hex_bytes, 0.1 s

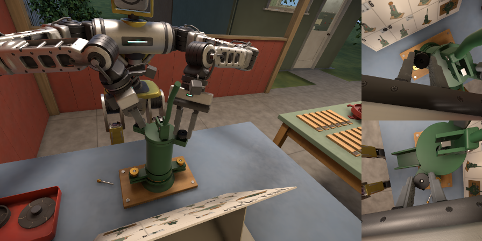R -87 318 425, 33 93 16, 44 0 -90, 27. L 40 317 385, -11 93 -36, -95 0 30, 28. Base. Camera 570, 6 58 81, 99 -11 0

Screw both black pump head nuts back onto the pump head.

8037FB802726810A42FFF8047FD8027177FEA35FF5800800800
